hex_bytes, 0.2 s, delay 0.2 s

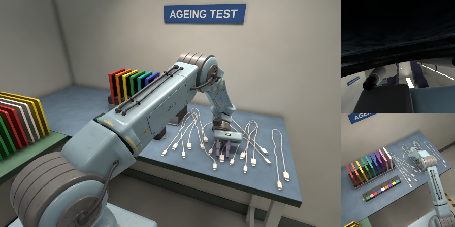R 179 454 570, -19 57 -80, 97 0 -23, 22. Camera 1271, 0 45 89, 100 0 0

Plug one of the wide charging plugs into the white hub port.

7F47FF7F9800800800B0E
